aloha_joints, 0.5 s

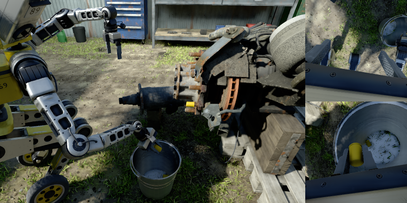R joints 3 44 -16 86 17 -54 91, 458 -462 322, 48 -31 -82, -85 -39 -35, 27. L joints 116 -5 -95 58 -65 97 -117, 461 -68 742, 0 0 -100, 0 -100 0, 110. Torso joints 26. Camera 5 -991 1096, 51 65 -56, 78 -62 0
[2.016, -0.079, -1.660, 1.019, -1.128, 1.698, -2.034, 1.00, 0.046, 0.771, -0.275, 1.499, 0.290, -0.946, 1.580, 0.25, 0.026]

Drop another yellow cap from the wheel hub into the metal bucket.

[2.016, -0.080, -1.661, 1.018, -1.127, 1.698, -2.034, 1.00, 0.109, 0.725, -0.315, 1.353, 0.358, -0.916, 1.500, 0.00, 0.026]
